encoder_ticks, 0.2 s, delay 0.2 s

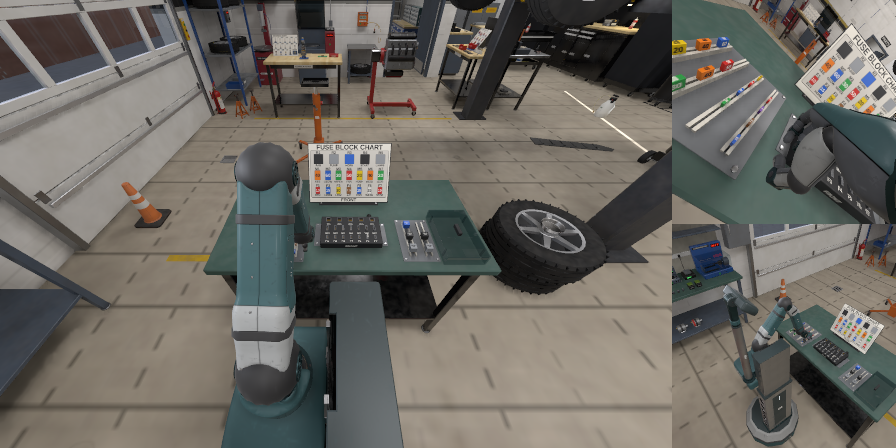R joints 91 35 126 -18 0, 64 -492 73, 0 0 -100, -2 -100 0, 13, tips 18 28 107, 18 66 108, 7 44 74. Torso joints 745. Base. Head -90 47. Camera -58 93 817, 0 -69 -73, -100 0 0
3088,2449,3478,1843,2048,13,18,28,107,18,66,108,7,44,74,745,0,0,2048,1025,2579

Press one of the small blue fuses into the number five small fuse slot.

3090,2449,3478,1843,2047,13,18,28,106,18,67,108,7,44,73,745,61,0,2045,1025,2579
